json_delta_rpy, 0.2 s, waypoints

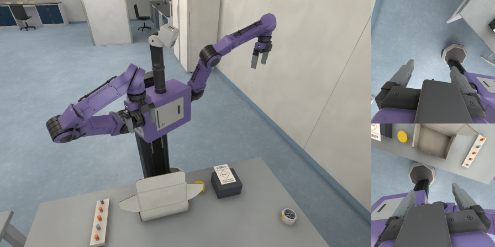R 262 -249 383, 0 0 -100, 1 -100 0, 94. L 331 500 473, 0 0 -100, 0 -100 0, 94. Base. Camera 859 -545 867, -59 54 -60, 67 74 0

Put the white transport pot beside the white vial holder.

{"right": {"position": {"x": -0.3, "y": 0.8, "z": 0.2}, "rotation": {"roll": 0.0, "pitch": 0.0, "yaw": 0.2}}, "left": {"position": {"x": -0.5, "y": 0.9, "z": -0.2}}, "base": {"forward": 27.6, "left": 1.6, "turn_left": 7.0}}
